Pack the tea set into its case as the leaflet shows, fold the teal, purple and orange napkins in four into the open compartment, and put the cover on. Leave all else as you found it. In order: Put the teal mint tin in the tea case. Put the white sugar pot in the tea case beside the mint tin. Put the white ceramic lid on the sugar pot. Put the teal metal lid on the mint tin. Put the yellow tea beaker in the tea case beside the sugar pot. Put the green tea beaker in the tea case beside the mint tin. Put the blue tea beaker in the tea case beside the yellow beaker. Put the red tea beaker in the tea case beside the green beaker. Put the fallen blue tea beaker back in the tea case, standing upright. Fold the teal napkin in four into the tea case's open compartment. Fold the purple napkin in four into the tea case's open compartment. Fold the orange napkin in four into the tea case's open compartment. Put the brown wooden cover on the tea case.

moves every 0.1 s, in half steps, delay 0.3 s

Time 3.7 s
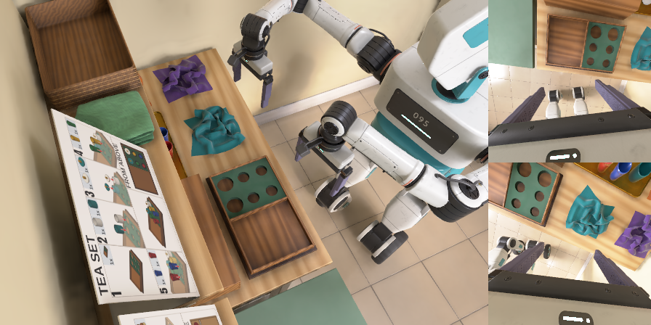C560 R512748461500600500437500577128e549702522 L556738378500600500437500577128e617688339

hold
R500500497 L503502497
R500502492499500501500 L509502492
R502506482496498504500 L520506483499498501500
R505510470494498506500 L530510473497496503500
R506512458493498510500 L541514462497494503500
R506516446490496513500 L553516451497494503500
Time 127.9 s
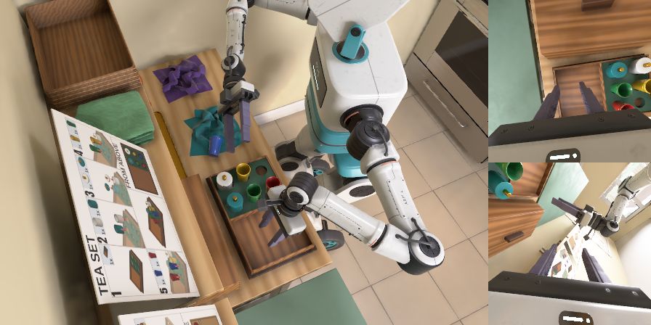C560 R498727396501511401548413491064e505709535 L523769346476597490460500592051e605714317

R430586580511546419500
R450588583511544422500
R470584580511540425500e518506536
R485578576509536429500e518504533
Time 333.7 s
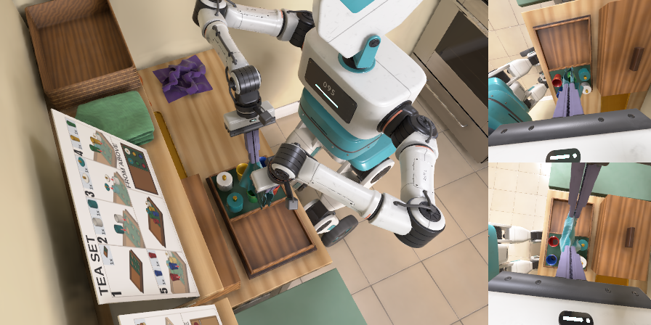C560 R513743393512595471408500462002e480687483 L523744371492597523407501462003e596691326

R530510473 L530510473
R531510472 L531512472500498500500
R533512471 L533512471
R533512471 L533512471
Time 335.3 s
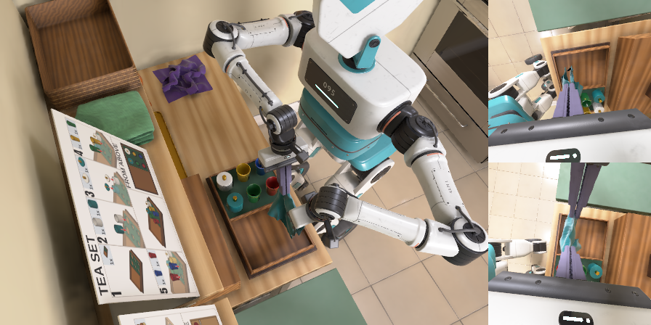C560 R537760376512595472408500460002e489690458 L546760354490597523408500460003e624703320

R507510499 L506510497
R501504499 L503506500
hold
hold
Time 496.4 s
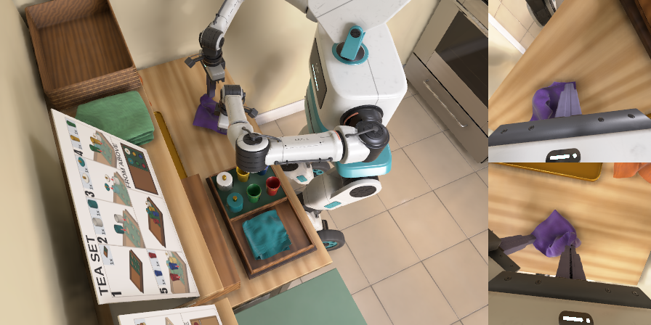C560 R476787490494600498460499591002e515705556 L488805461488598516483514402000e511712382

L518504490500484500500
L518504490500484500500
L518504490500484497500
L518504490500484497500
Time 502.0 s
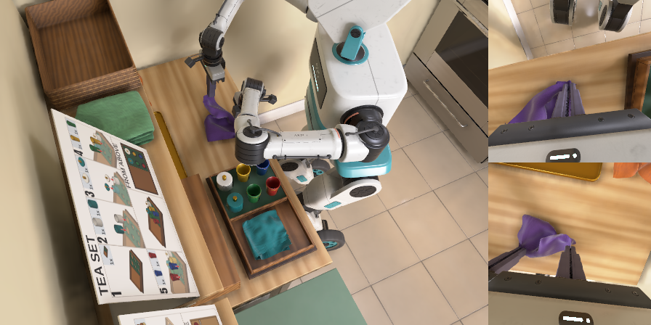C560 R476787490494600498460499591002e515705556 L502805459484599503533508406006e510712387

hold
L500502500
hold
hold
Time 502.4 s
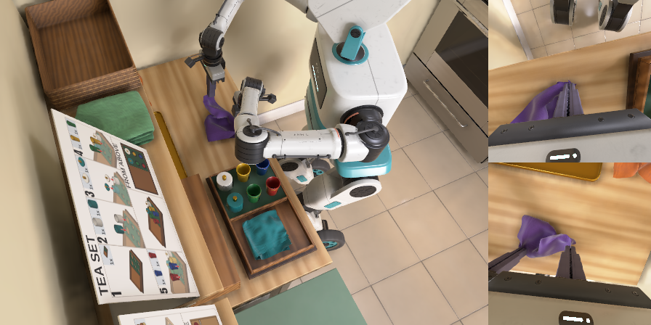C560 R476787490494600498460499591002e515705556 L502805459485599503533508406003e510712387

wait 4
L500500500
L500498500500498500500
R500500503 L500494500
R501498504 L499488501499498499500
R501498504 L499482501
R501498504497500500500 L500480500499498499500
R501496504 L501476499497498497500
R503492506 L501472499
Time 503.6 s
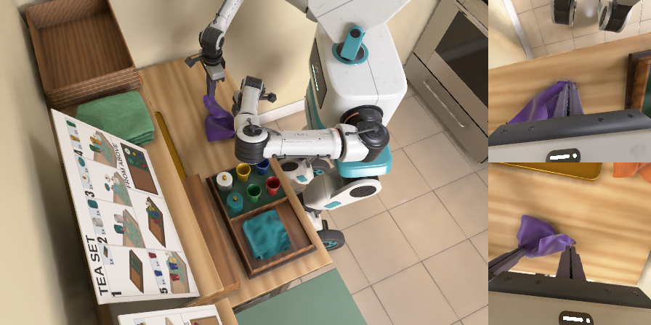C560 R476787490494600498460499591002e516705556 L502804459485599502533507406003e510711388

R503488506 L501468496499498499500
R506486506 L500466492499498496500
R506484506 L500460492499498496500
R507480507 L499458490497498497500
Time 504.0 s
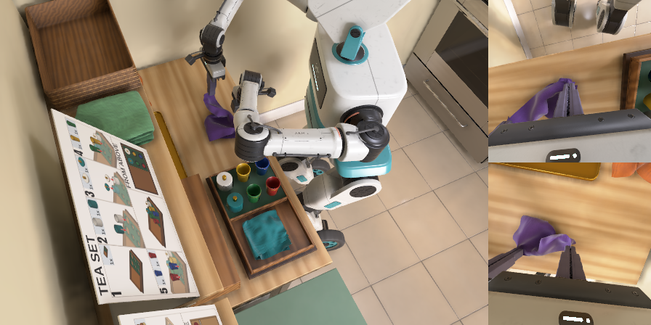C560 R476786491494600497460500592002e517705558 L502799460486599501535506406003e510708388

R507478507 L502458490499498496500
R507480507 L502458490499498496500
R506480506e506486503 L502458490499498496500
R506480506 L502460490497498497500
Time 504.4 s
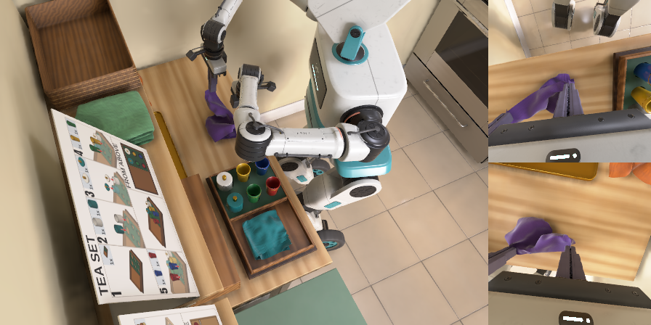C560 R478782493493600497460500591002e518703560 L502790458489599499536504407003e511704385

R506482506 L501464493497498497500
R506486506 L501472493499498496500
R503490503 L499480496
R501494501 L500490497
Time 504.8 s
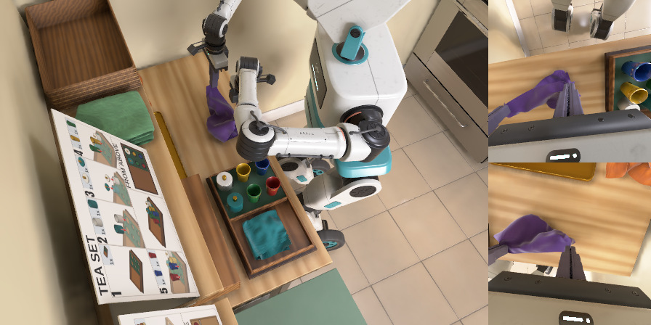C560 R479778494493600497460500592002e520701561 L502781455492600498538502408003e512699383

L501496499
hold
hold
hold
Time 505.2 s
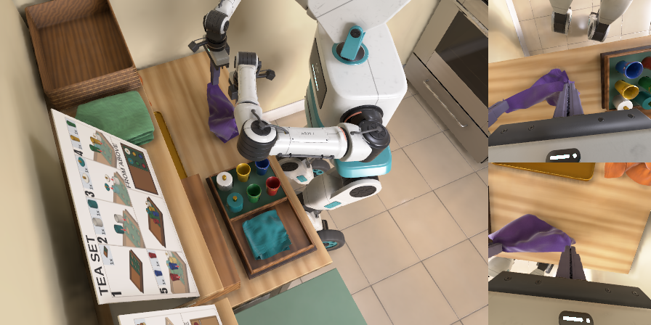C560 R480775495494600497460500591002e521700562 L502776454493600498539500408003e512698382

R500496500 L500498500
R503492500 L500494500500498500500
R503484500 L501484499
R506476500500498500500 L503474497500498500500
R508466500 L504464496
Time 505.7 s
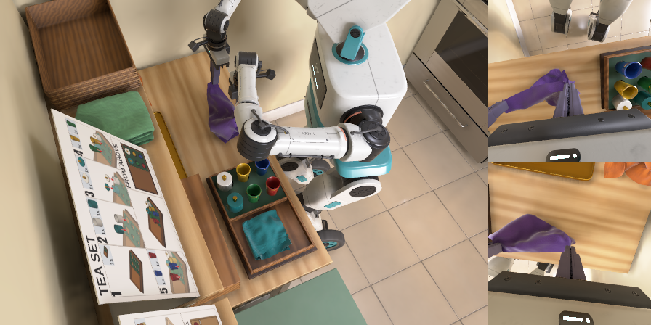C560 R480775495494600497460500591002e521700562 L503776454493600498539500408003e512697382

R508460500501498499500 L506458494499498499500
R508456500 L506456494500496497500
R507456499501498499500 L504454496
R510454499e507476499 L504454496500498500500
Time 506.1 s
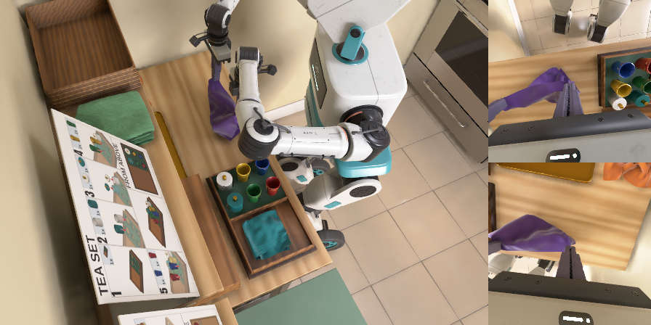C560 R481769495493600497459500591002e522698563 L503770454494600497540500408003e513695381

R511456500500498497500 L506454494500498500500
R511458500 L507456496
R511460500 L507458496499498499500
R514462500 L510462499
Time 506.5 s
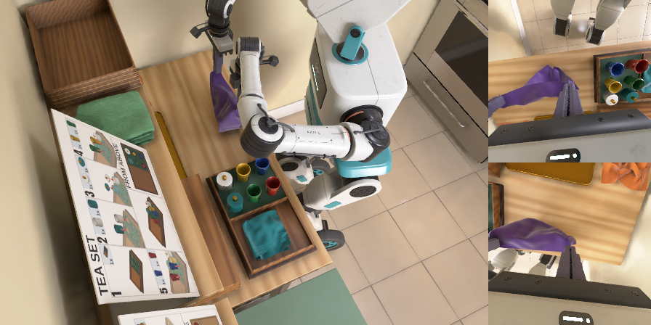C560 R483759495494600497458500591002e523694562 L504760453494600498542500409003e515690380

R516462502 L513462499500500500500
R516464502500502500500 L513464499500502500500
R516464502 L514466497
R517466503501502499500 L514466500500502500500
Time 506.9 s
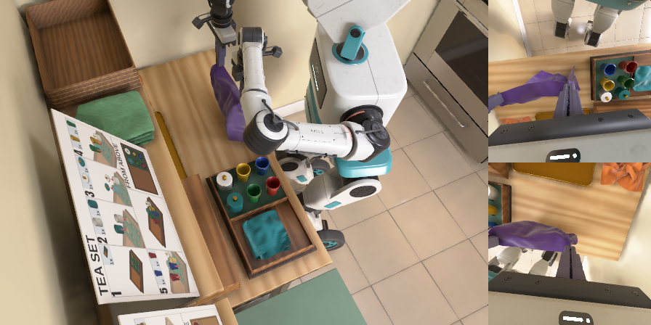C560 R486750495495600497457501590002e524691563 L506751452495600497543500410003e517686379

R516468502 L514468500
R514472500500502500500e508482500 L510472499500502500500
R510478502 L508478500
R507486501500502500500 L506484500
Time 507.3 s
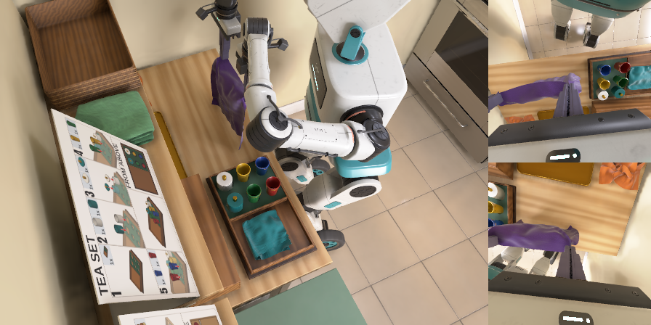C560 R489743495495600498459500591002e526688563 L509743452495600498542500409003e518682379

R503492500 L503492500
L501496499
R500498500
L500500500500502500500
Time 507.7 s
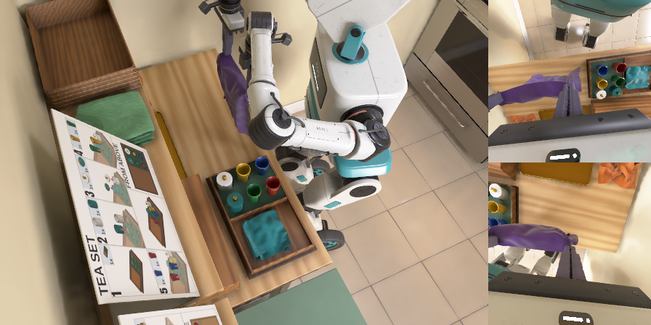C560 R492739495495600497460500591002e528685563 L511739452495600498541500409003e520679378

hold
hold
hold
hold
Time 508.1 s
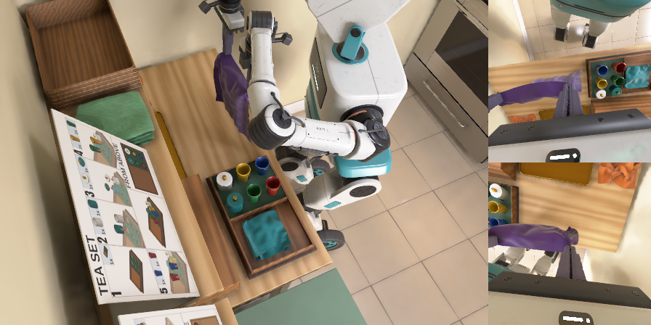C560 R492738495495600498460500592002e528685563 L511738451495600498541500409003e520679378

hold
hold
hold
hold
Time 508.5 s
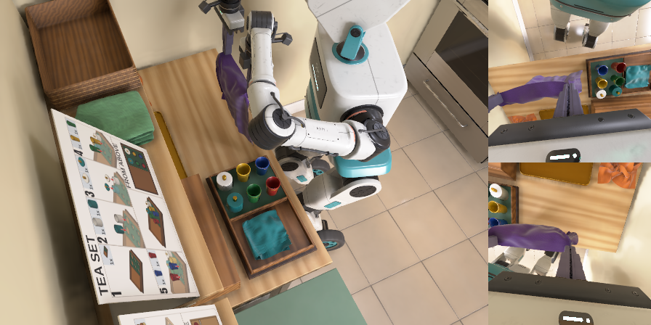C560 R492738495495600498460500592002e528685563 L511738451495600498541500409003e520679378

hold
hold
hold
hold
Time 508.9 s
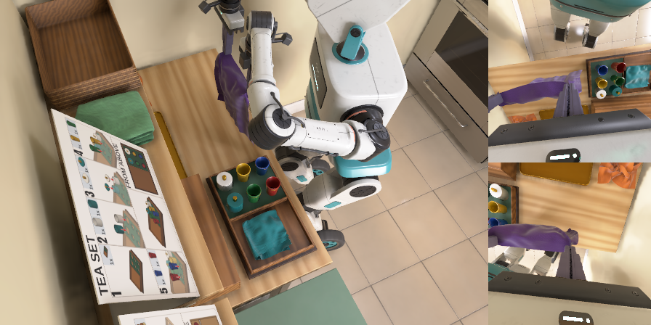C560 R492738495495600498460500592002e528685563 L511738451495600498541500409003e520679378

hold
hold
hold
hold
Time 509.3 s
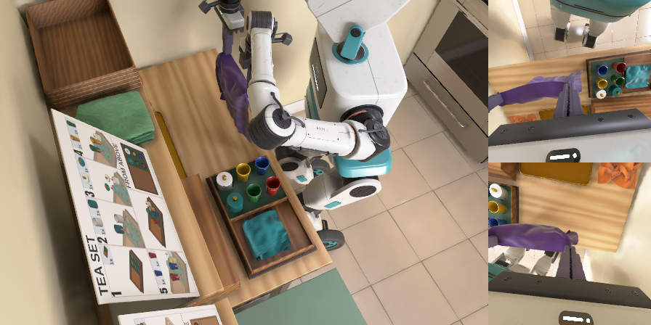C560 R492738495495600498460500592002e528685563 L511738451495600498541500409003e520679378

hold
hold
hold
hold
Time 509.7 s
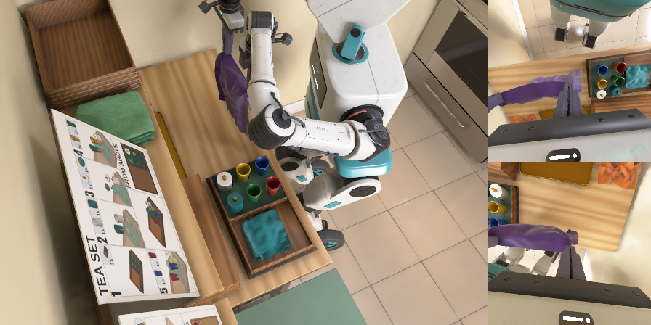C560 R492738495495600498460500592002e528685563 L511738451495600498541500409003e520679378

hold
hold
hold
R499502501 L499502501
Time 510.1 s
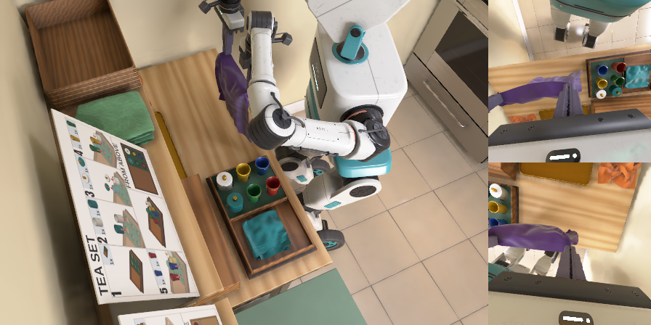C560 R492738495495600498460500592002e528685563 L511738451495600498541500409003e520679378

R497502503 L497504503
R496506507 L497506506
R494508511 L494508508
R490512515 L491512511
R489514517 L490514513
R489516517 L489514514
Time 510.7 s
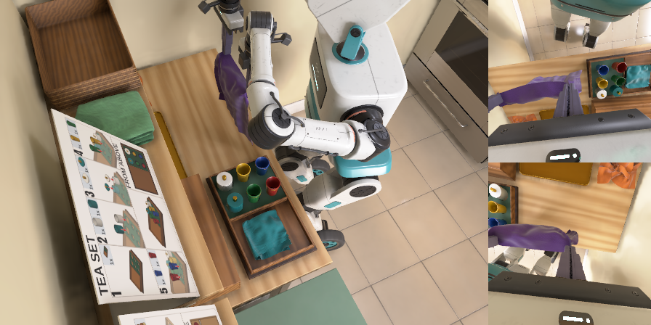C560 R491739496495600498460500592002e528685564 L511739452495600498541500409003e519679379

R489516514 L490514513
R487514510 L490516507
R489514506 L489516503
R489514500 L489514500
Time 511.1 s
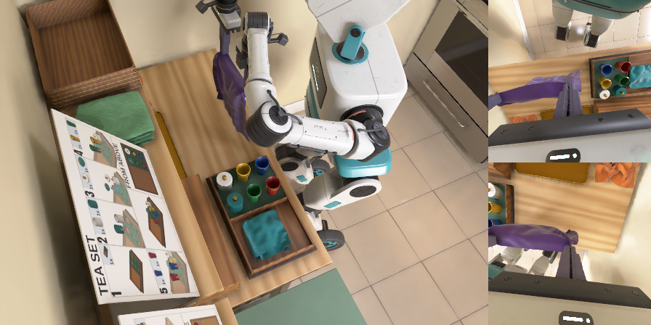C560 R489742500495600498460500592002e529688566 L509742455495600498541500409003e518681382

R489514497 L492512497
R492512497 L493510496
R494508497 L493508496
R496506499 L494506497
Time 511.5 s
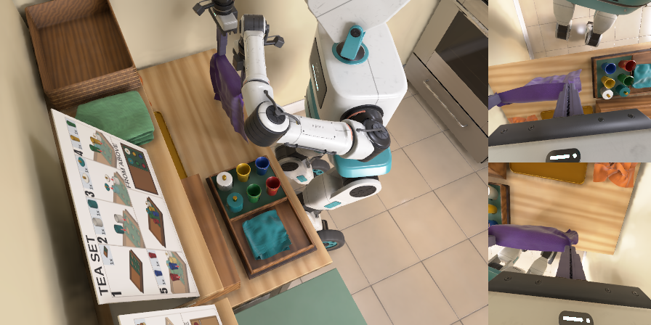C560 R486745501495600498460500592002e528689566 L506745456495600498540500409003e517683383

L496504499
R497502500
hold
R500500500
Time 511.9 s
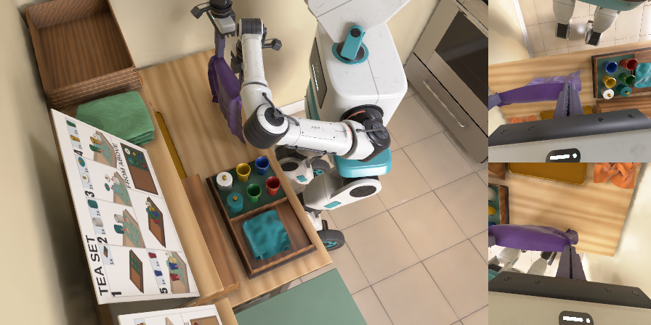C560 R485747500495600498460500592002e527690565 L505747455495600498540500409003e517684382

hold
hold
hold
hold
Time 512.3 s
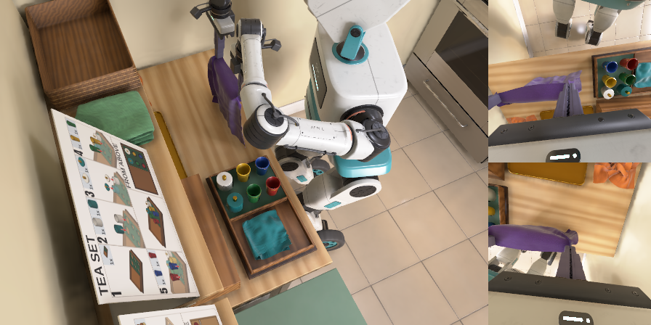C560 R485747500495600498460500592002e527690565 L505747455495600498541500409003e517684382

R497500500 L499502499
R494502497 L496504499
R492504494 L493504496
R490504493 L489504491
R485504490 L485504490
R482506487 L482506487
